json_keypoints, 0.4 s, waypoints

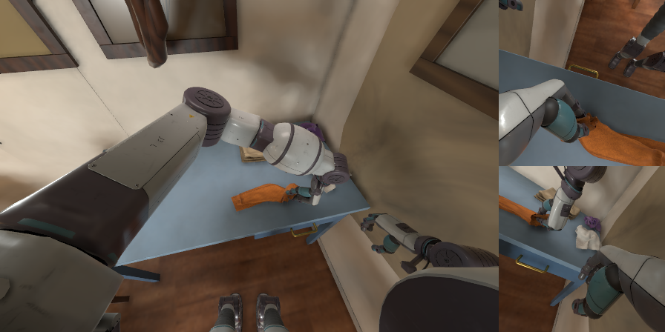R 270 -445 902, 0 1 -100, 100 3 0, 46, tips 21 25 153, 30 91 155, 6 91 155. L 462 -191 866, 35 68 -64, 29 57 77, 1, tips 21 -42 154, 30 -63 155, 6 -64 154. Base. Head 0 52. Camera 102 0 1542, 61 0 -79, 0 -100 0
{"right": {"points": [270.1, -446.0, 1022.4, 236.7, -446.4, 902.5, 302.5, -444.3, 902.3], "thumb": [20.8, 24.9, 153.1], "index": [30.1, 91.1, 154.7], "middle": [5.7, 91.3, 154.5]}, "left": {"points": [420.3, -273.1, 942.9, 465.2, -185.3, 873.8, 459.2, -197.3, 857.8], "thumb": [20.9, -42.2, 154.3], "index": [30.1, -63.1, 155.1], "middle": [6.1, -63.8, 154.5]}, "base": [0.0, 0.0, 0.000], "head": [0.001, 0.909]}

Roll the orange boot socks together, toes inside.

{"right": {"points": [270.1, -446.6, 1022.6, 236.6, -447.3, 902.7, 302.5, -444.8, 902.4], "thumb": [21.0, 25.4, 153.2], "index": [30.0, 91.3, 154.8], "middle": [5.6, 91.0, 154.6]}, "left": {"points": [417.3, -273.0, 929.1, 460.4, -190.1, 853.0, 454.0, -202.5, 838.6], "thumb": [23.0, -64.6, 147.3], "index": [29.1, -49.9, 150.3], "middle": [6.1, -58.9, 152.1]}, "base": [0.1, 0.0, 0.000], "head": [0.003, 0.909]}
